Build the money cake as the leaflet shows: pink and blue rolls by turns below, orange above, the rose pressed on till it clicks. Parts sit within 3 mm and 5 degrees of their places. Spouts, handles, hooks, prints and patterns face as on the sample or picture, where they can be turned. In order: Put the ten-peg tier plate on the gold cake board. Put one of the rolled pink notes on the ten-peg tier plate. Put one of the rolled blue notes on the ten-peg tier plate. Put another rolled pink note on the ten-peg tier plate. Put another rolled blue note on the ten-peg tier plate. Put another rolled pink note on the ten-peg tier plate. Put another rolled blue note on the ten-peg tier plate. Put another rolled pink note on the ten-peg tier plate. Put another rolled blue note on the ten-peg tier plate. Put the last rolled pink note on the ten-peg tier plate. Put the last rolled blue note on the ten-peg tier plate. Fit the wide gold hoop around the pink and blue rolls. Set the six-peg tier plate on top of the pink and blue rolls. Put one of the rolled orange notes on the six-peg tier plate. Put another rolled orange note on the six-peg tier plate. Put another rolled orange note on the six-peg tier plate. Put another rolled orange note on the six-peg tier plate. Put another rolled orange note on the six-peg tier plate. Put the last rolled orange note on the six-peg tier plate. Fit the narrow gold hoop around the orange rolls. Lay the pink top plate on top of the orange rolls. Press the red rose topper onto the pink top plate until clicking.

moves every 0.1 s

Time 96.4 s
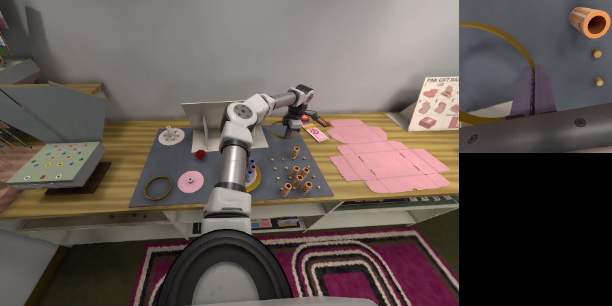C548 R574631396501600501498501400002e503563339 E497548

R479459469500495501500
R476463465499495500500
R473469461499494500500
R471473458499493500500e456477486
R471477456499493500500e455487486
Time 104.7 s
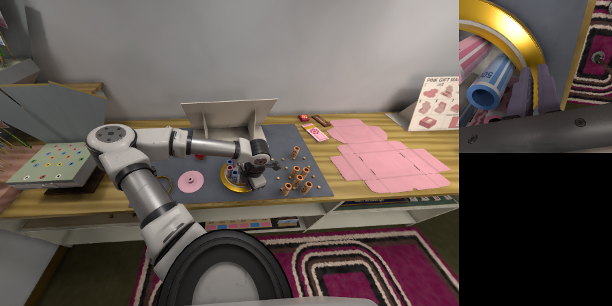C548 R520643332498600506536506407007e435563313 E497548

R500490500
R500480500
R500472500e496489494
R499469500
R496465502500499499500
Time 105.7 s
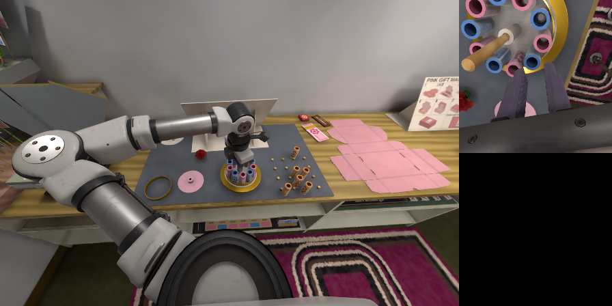C548 R506617340504600509545506411029e424554296 E497548

R452496527502490495500
R451499527502490494500
R451502527503491494500
R450502528503491495500
R451502528503491495500
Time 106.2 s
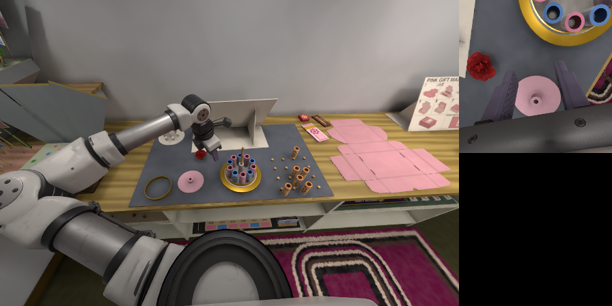C548 R481616355512598514560504420044e414561280 E497548

R451502528503490495500
R451502527504490496500
R451502527504490496500
R451502528504491496500
R451502529504491495500
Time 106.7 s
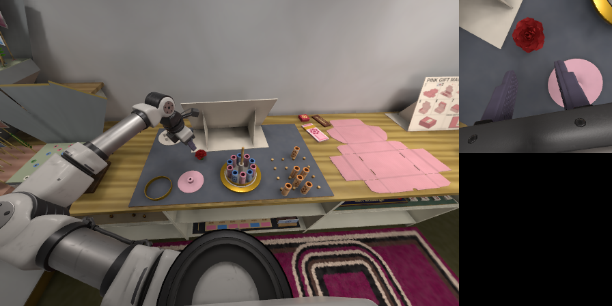C548 R456617369518596522573503431044e411568273 E497548

R453503531505491496500
R454503534505490496500
R457504538505490496500
R460505541505491496500
R464506544505491497500
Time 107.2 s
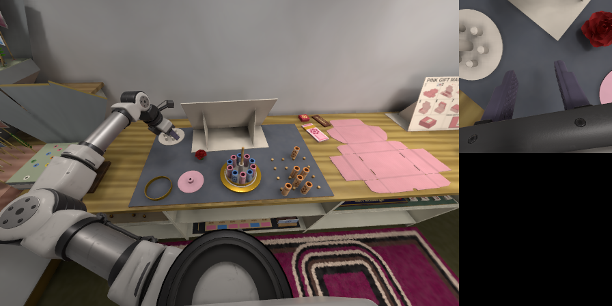C548 R434619388521592533583501444044e412574278 E497548

R466506546505491497500
R470506549505491497500
R473507551505491497500
R478507551505492498500
R482507548505493498500
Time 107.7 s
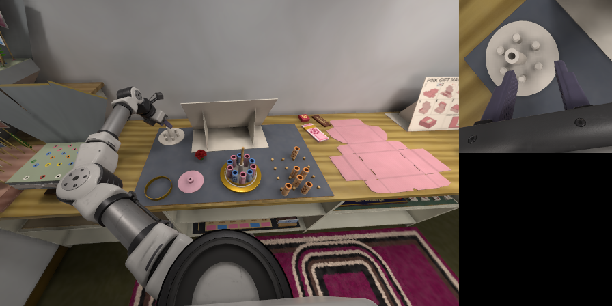C548 R420622413520588543590500457044e420578296 E497548

R487505538504494499500
R492504527503495499500
R497501514
R500500506
hold
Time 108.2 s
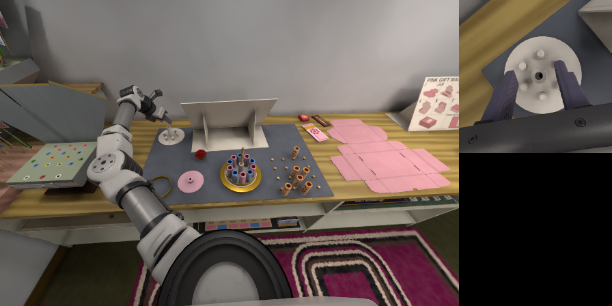C548 R417624423519586547593500462044e428579308 E497548

hold
hold
hold
R500507500
R500516501
R500524501
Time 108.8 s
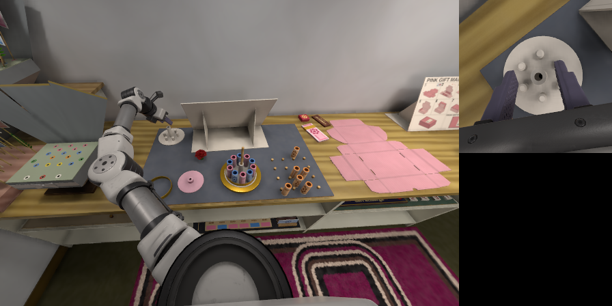C548 R417626423519586547593500462044e428581308 E497548

R500526501
R500523500
R500517500500500501473
R500510500
R501506500
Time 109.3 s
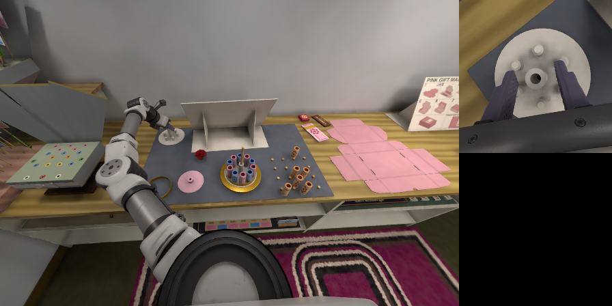C548 R417636423519586547593501462044e429585308 E497548

hold
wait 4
R500500500500500500495
hold
hold
R500491499
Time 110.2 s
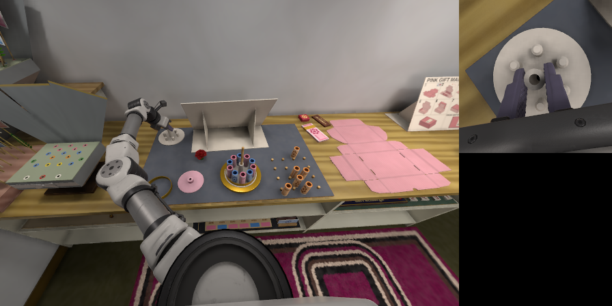C548 R417637423518586547593501462021e429586308 E497548

R501481498500501500500
R507472491500502500500
R516470481500504499500
R523469471500505499500
R529469465500507499500
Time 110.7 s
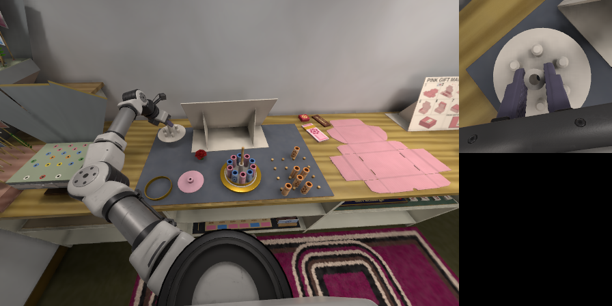C548 R423625416521586546591500458021e422580299 E497548

R532469461500508500500
R533470460500508500500
R533471460500508500500e485493467
R533472460499508499500
R534472460499508499500
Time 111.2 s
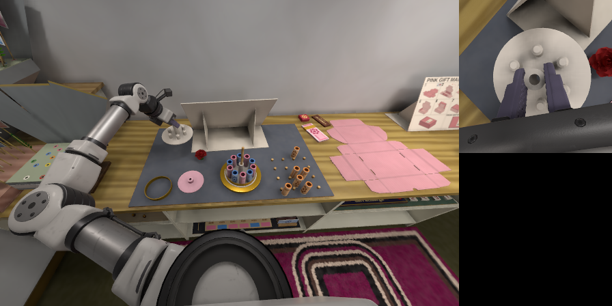C548 R440609394527586543584501445021e413575282 E497548

R535472460499508499500
R537472463500508500500
R539473466500508500500
R544474470500508499500
R548476475499509499500
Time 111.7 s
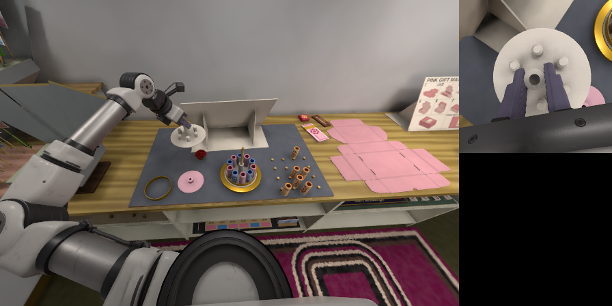C548 R458597378532586539577501436021e410569272 E497548

R551478481499509500500
R554479487500508500500
R554482493500507499500
R550486498500507499500
R539491501500505500500
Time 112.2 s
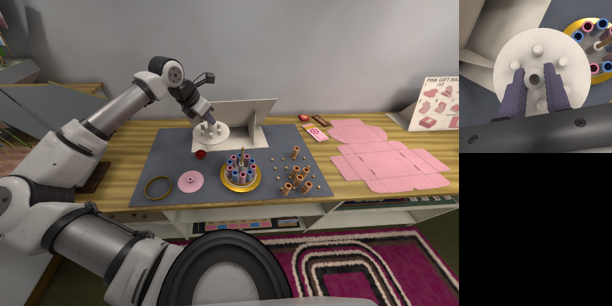C548 R486587371537587533566500425021e413562279 E497548

R527494502500504500500
R514496501
hold
hold
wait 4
R499500500
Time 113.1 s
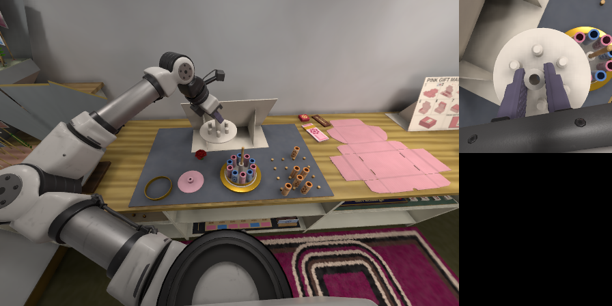C548 R491585371538587532565500424021e415560283 E497548

hold
hold
hold
R508500494
R516500488
R523500482
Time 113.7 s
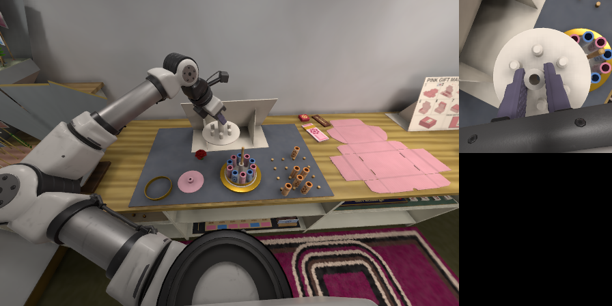C548 R495586368538587532565500424021e415560283 E497548

R525500480
R526501480
R526501480500500500500
R527501480
R526501480
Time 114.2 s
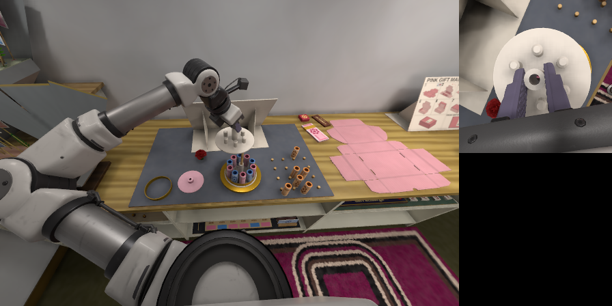C548 R508586358538587532565500424021e416556283 E497548

R522503482500500500500
R518505486
R511508492
R504511497
R500512499
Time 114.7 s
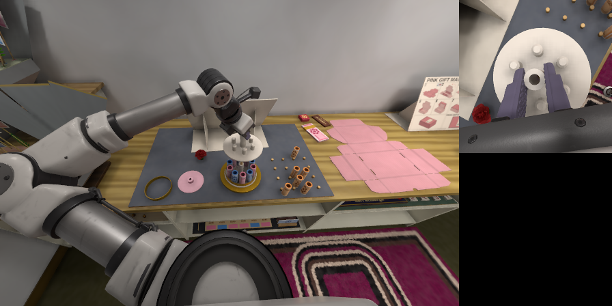C548 R514590353538587532565500424021e417554284 E497548

R500511500
R500507500
hold
hold
hold
R500509500
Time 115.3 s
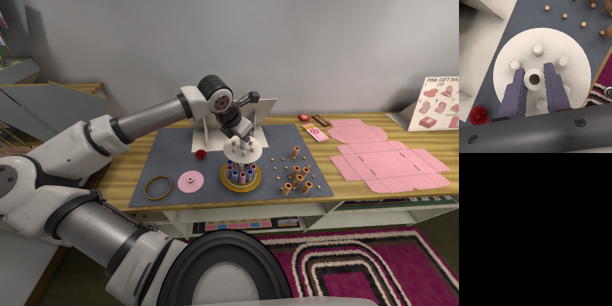C548 R514593353538587532565500424021e417556284 E497548

R500520500
R499533500
R499540500
R499540500
R499535500
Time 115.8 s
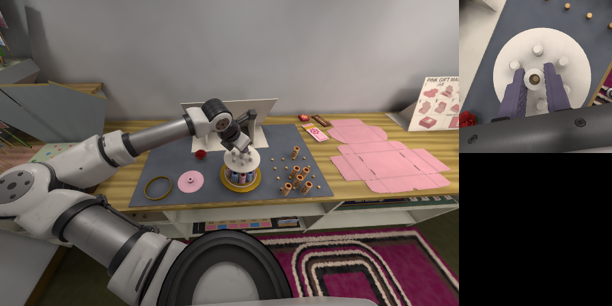C548 R514608353538586532565500424021e415563284 E497548

R499526500
R499517500500500500511
R499507500
R499502500
hold
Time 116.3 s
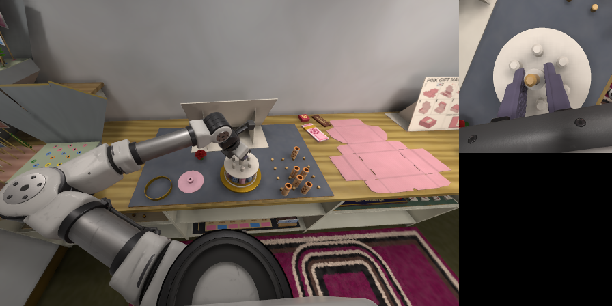C548 R514616353538586532565500424026e415566285 E497548

hold
hold
hold
hold
R500491500
R501481500500500500504
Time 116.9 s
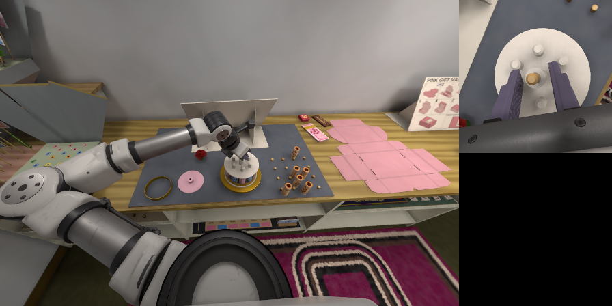C548 R514614353538586532565500424032e415565285 E497548

R504475502500499501500
R509477506499498501500
R521485515497495503500
R532494521495493505500
R541503521494491506500
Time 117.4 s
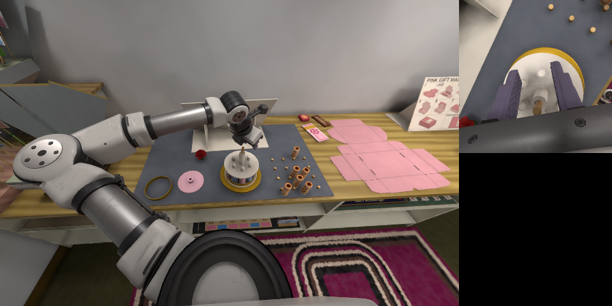C548 R524606359531590531570500429036e423556296 E497548

R543511515493489507500
R542516501492487507500
R540520487491486507500
R536523474490485507500e542499535
R532524465489485507500e539510533
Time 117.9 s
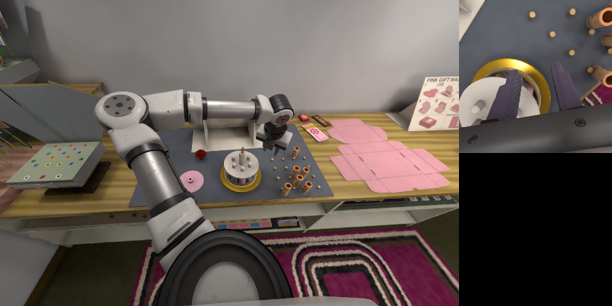C548 R542614356515596522584500445036e447547318 E497548

R529525459489485506500e535511528
R528524456489486505500
R526523456489487504500
R523522459489488503500
R518517468491490502500
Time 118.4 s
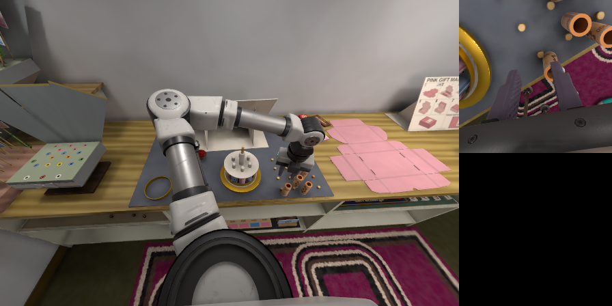C548 R556628333502600504595500469036e465552330 E497548

R513512478494493502500
R507505489497496501500
R502502496
hold
hold
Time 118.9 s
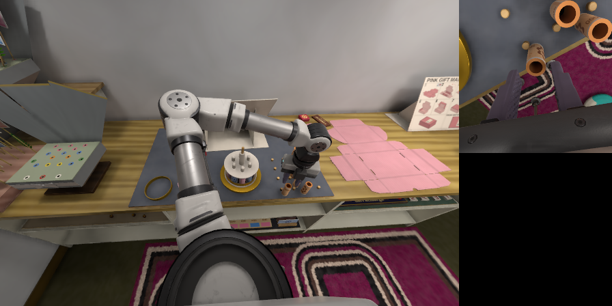C548 R559630328500600500596500474036e470553332 E497548

R499509499
R498518498
R499521498
R500518500500500500485
R500512500
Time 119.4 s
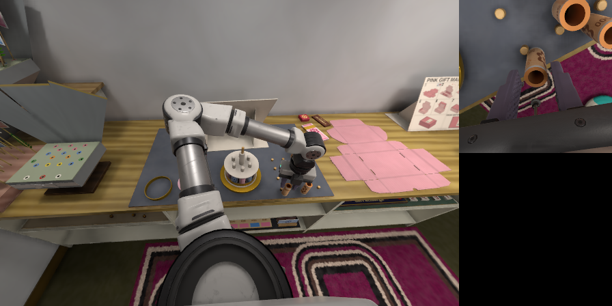C548 R558638328500600500596500474035e470557333 E497548

R499507500
hold
hold
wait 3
R500492500
R499483501
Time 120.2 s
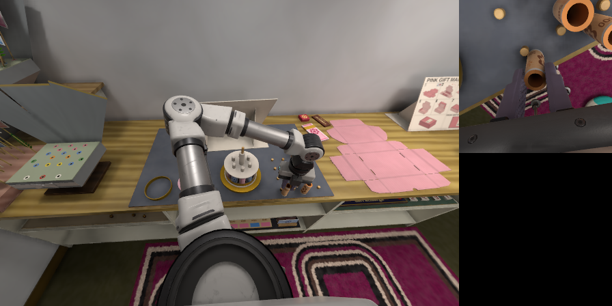C548 R558638328500600500596500474023e470557333 E497548

R497476503
R492474506
R483471513
R474469519
R469469523
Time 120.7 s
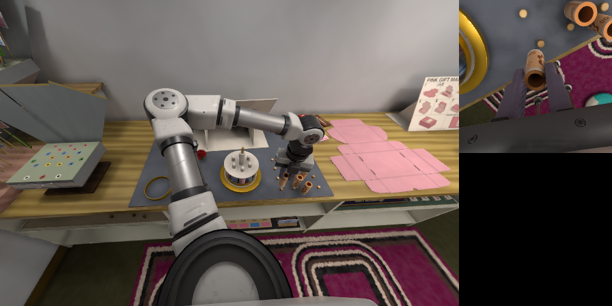C548 R552624333500600500596500474023e462550328 E497548

R467470525
R466471526
R465472526e473496482
R464472526e476497482
R465472526e479497483
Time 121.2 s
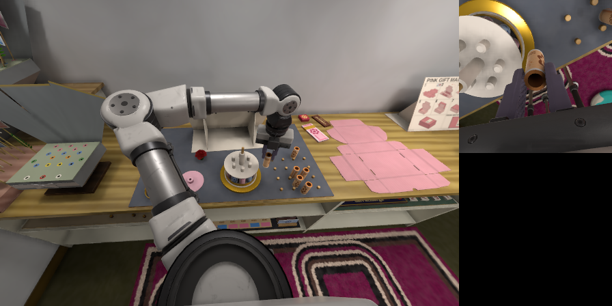C548 R535609346501600500596499474023e448547319 E497548

R467474525
R470476522
R477482517
R484488512
R492494506
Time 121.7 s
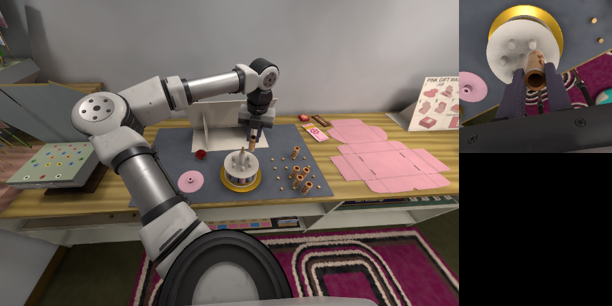C548 R522598356501600500596499473023e442545313 E497548

R497498502
hold
hold
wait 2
R500510500502500500500
R500520501503500499500
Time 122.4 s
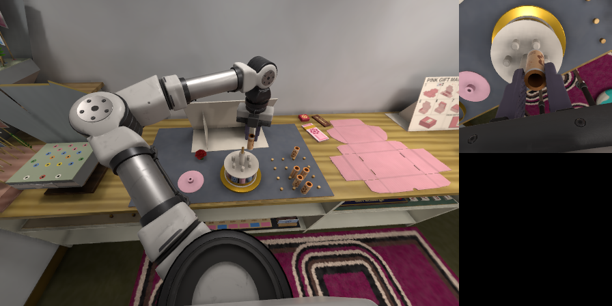C548 R521599357500600501596500474023e441545313 E497548

R500528501
R500529501
R500526500501500500500
R500520500
R500516500
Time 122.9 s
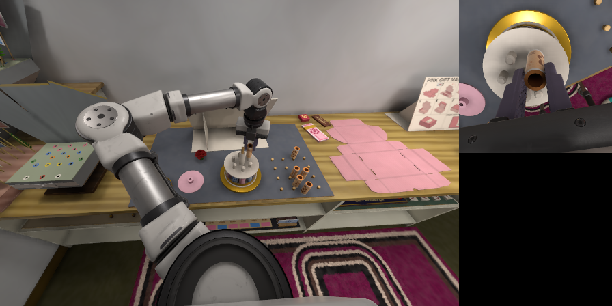C548 R521611357501600503596500474023e439551313 E497548

R500514499500501500506
R500509500
hold
hold
hold
